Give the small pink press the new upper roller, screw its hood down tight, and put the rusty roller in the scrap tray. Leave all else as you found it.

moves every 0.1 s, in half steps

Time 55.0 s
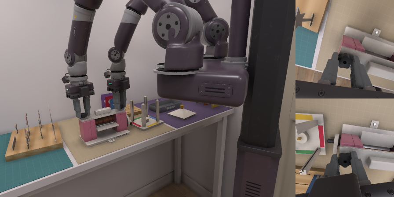C516 R465571459500600500441500419027e502454459 L430570433500600500573500569027e462454413

hold
R502498501500500500511 L502498501502500501510
hold
hold
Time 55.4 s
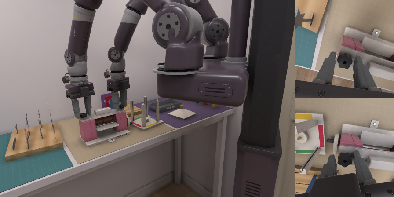C516 R464571459500600500441500419038e502454459 L430570433500600500573500569037e462454413

hold
R503498499500510500500 L503498499500508500500
R503498499500550500500 L503498499499550502500
R502498501500594500500 L503498499499594502500
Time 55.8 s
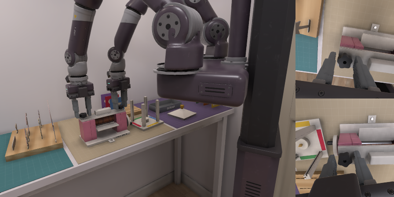C516 R464571459500600500422500438038e502454459 L430571433500600500588500547037e463454413

R504498502500614500500 L504498502497612501500
R504500500500616500500 L502498501498616499500
R503500499500616500500 L502498501500618500500
R500498500500616500500 L503498499500616500500
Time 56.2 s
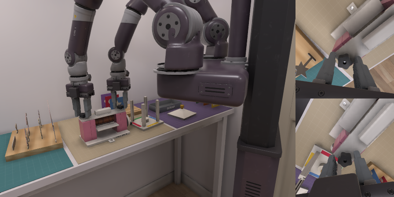C516 R464571459500600500402500522038e502454459 L430571433500600500592500461037e463454413

R502498501500616500500 L503498499499616502500
R503498499500616500500 L502498501499616502500
R503498499500616500500 L502498501500616500500
R502498501500618500500 L503498499498618499500
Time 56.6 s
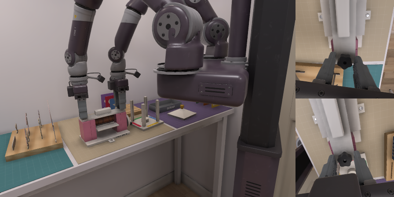C516 R464571459500600500456500590038e502454459 L430570433500600500528500404037e463454413

R502498501500618500500 L503498499497618501500
R503498499500616500500 L502498501499616502500
R503498499500616500500 L502498501500616500500
R502498501500616500500 L503498499500616500500
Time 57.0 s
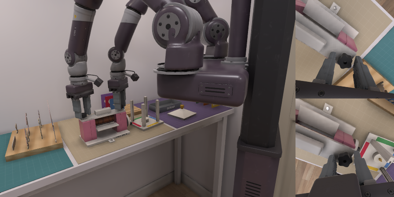C516 R464571459500600500543500590038e502454459 L430570433500600500442500419037e463454413

R502500501500616500500 L503498499499616502500
R503500499499618502500 L503498499499616502500
R503498499499618502500 L502498501497616501500
R503498499500616500500 L502498501499616502500
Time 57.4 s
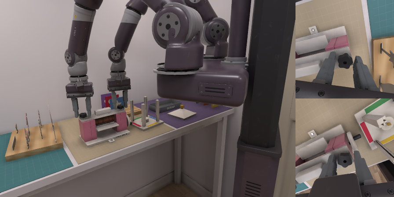C516 R464571459500600500597500523038e502454459 L430571433500600500400500494037e463454413

R502498501500616500500 L502498501500618500500
R502498501499616502500 L503498499499618502500
R502498501499616502500 L503498499499616502500
R503498499500616500500 L503498499499616502500
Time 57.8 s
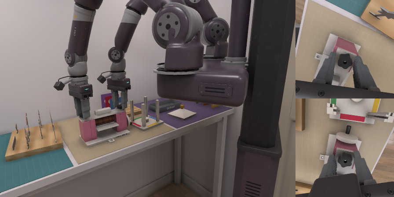C516 R464571459500600500579500438038e502454459 L430571433500600500433500574037e463454413

R503498499500616500500 L502498501499616502500
R503498499500608500500 L502498501497608501500
R502498501500568500500 L503498499500568500500
R502498501500524500462 L503498499500524500462
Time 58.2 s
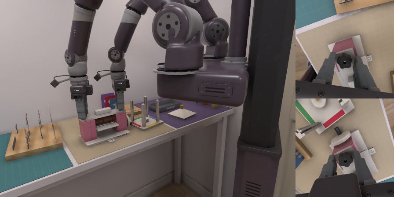C516 R464571459500600500527500404038e502454459 L430571433500600500491500600035e463454413

hold
hold
hold
R502498501500490500500 L502498501500490500500
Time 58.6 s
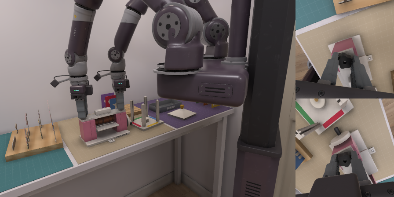C516 R464571459500600500527500404028e502454459 L430571433500600500490500599027e463454413

R502498501500450500500 L502496501500450500500
R502498501499406502500 L502496501500406500500
R502498501499386502500 L502496501500386500500
R502498501500384500500 L503496499502384501500
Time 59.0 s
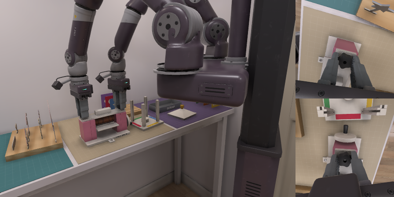C516 R464571459500600500583500444028e502454459 L430571433500600500428500569027e463454414

R502498501500384500500 L503496499502384501500
R502498501500382500500 L503496499503384499500
R502498501500382500500 L503498499503382499500
R502498501500382500500 L503498499500382500500
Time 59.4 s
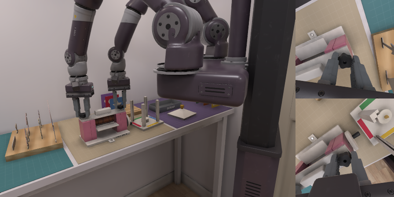C516 R464571459500600500595500530028e502454459 L430571433500600500401500487027e463454413

R502500501500382500500 L503498499500384500500
R502500501500384500500 L503498499501384498500
R502500501500384500500 L504498500501384498500
R502500501502384501500 L504498500503384499500
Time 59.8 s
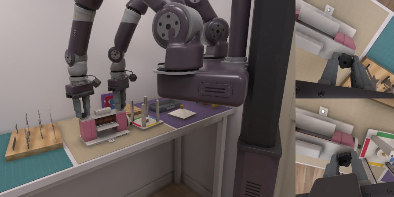C516 R465571459500600500536500593028e502454459 L430570433500600499448499415027e463454413

R502500501502384501500 L504498500503382499500
R502500501500382500500 L504498500503382499500
R502500501500382500500 L504498500503384499500
R502500501500384500500 L504498500503384499500
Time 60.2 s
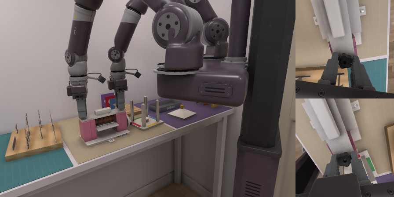C516 R465571459500600500450500586028e502454459 L430570433500600499534499406027e463454414

R502500501500384500500 L504498500503382499500
R502498501499382502500 L504496500503382499500
R502498501500382500500 L504496502502384501500
R502496501502384501500 L504494502502384501500
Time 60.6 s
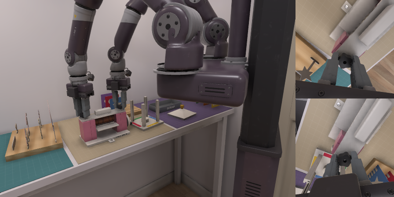C516 R464570459501600500401501515028e502454459 L430570433500600499595500468027e463454413

R503494499501384503500 L504494502502384501500
R503494499499384502500 L502494501501384498500
R502494501500384500500 L502494501501384498500
R502494501500392500500 L502494501502392501500
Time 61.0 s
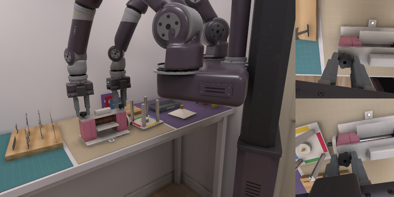C516 R464570459500600500426500433028e503453459 L430569433500600500585500553027e463453413

R503496499500432500500 L503496499500432500500
L503496499500476500500
hold
hold
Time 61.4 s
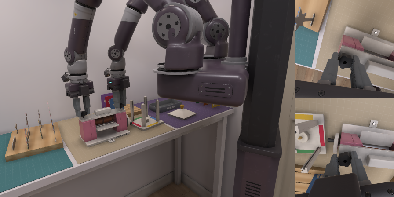C516 R464569459500600500440500420028e503453459 L430569433500600500572500569027e463453413

R502482501 L504482502
R504464500500504500500 L504466500500504500500
R510460494500526500500 L506460492500524500500
R513464489500552500500 L508464486499548502500
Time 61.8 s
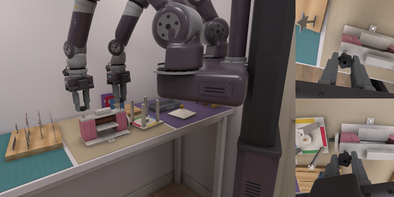C516 R465563458500600500430500429028e506449459 L431562432500600500581500559027e465449411

R516480483500580500500 L510478481497576501500
R518496478500600500500 L511494474498596499500
R519502476500606500500 L512502473498602499500
R519502476498608499500 L512502473500604500500
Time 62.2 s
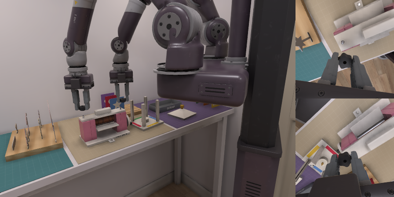C516 R469562454500600500400500496028e508446456 L433561427500600500600500491027e467446408

R519502476498610499500 L515502472500606500500
R521502477500610500500 L515502472499604502500
R521502477500608500500 L514500474497604501500
R519502476498608499500 L515502472497606501500
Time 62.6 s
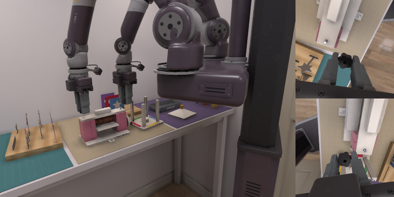C516 R473562448500600501430499572028e509445453 L436562421500600500562500422027e467444405

R520502479498610499500 L513502471498606499500
R521500477500610500500 L512502473498606499500
R519500476500608500500 L514500474499604502500
R519506476499608502500 L516506474499604502500
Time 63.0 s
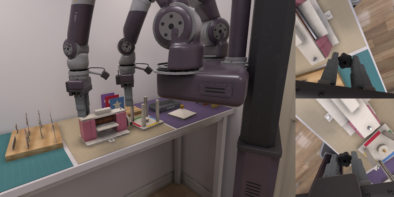C516 R476563443500600501507499600028e511445449 L438563414500600500487500401027e468443402

R517526482499604502500 L511534479497596501500
R514552487498594499500 L507564483498584499500
R506584492498576499500 L504590493500570500500
R502606496499558502500 L501604498499554502500e448584520
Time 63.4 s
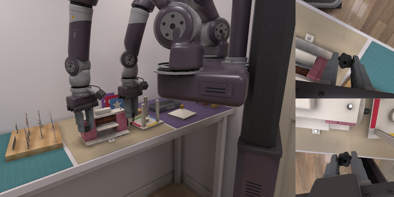C516 R478578440501600500566499575028e506453446 L439579411501600500433500426027e461453402

R502606501499546502500 L502598501499542502500
R502588501499536502500 L502580501501532503500
R504560500501522503500 L504554500501520503500
R504534500501510503500 L504530500
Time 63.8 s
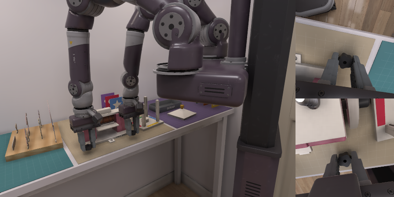C516 R479595440501600501581499558028e499470444 L439595411500600500419500441027e454468406

R504522502 L504520500500502500500
R502520501 L502518501
L502510501
R500504500499500502516 L500502500501502503516
